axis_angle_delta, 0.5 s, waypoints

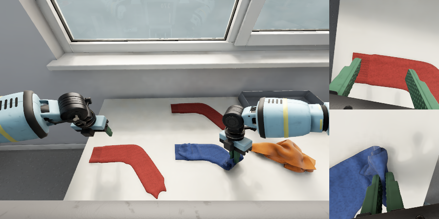R 376 -300 819, -39 -22 -90, -77 -46 44, 8. L 464 280 880, 17 0 -99, 0 -100 0, 70. Base. Head 0 48. Camera 156 0 1379, 67 0 -74, 0 -100 0

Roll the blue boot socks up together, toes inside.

right position: 1.4 0.8 -0.2; rotation: -0.53 0.85 0.01 15.0; gripper: 0.8
left position: 0.0 0.0 0.0
base: 0.0 0.0 0.0
head: 0.0 -0.1
